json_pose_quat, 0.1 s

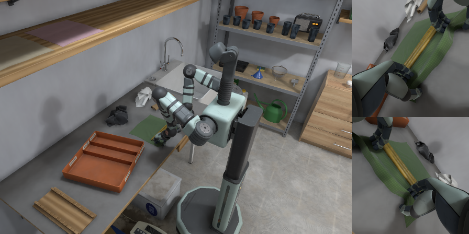R 401 -79 862, 2 3 -100, 99 11 2, 34, tips 12 18 104, 18 66 105, 3 64 105, -10 65 102. L 401 81 862, 1 -2 -100, -99 14 -1, 36, tips 12 -16 104, 18 -63 105, 4 -67 105, -10 -65 102. Base. Camera -281 1060 2039, 40 -67 -62, -85 -53 3
{"right": {"position": [0.401, -0.079, 0.862], "rotation": [0.003, -0.665, -0.747, -0.016], "gripper": 0.034, "thumb": [0.012, 0.018, 0.104], "index": [0.018, 0.066, 0.105], "middle": [0.003, 0.064, 0.105], "ring": [-0.010, 0.065, 0.102]}, "left": {"position": [0.401, 0.081, 0.862], "rotation": [0.004, 0.656, -0.755, 0.010], "gripper": 0.036, "thumb": [0.012, -0.016, 0.104], "index": [0.018, -0.063, 0.105], "middle": [0.004, -0.067, 0.105], "ring": [-0.010, -0.065, 0.102]}, "base": [0.000, 0.000, 0.000]}

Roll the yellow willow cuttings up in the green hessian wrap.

{"right": {"position": [0.400, -0.080, 0.859], "rotation": [0.006, -0.666, -0.746, -0.012], "gripper": 0.042, "thumb": [0.012, 0.013, 0.104], "index": [0.018, 0.067, 0.106], "middle": [0.003, 0.066, 0.106]}, "left": {"position": [0.401, 0.082, 0.859], "rotation": [0.007, 0.656, -0.754, 0.006], "gripper": 0.041, "thumb": [0.013, -0.013, 0.105], "index": [0.018, -0.067, 0.105], "middle": [0.003, -0.064, 0.106]}}
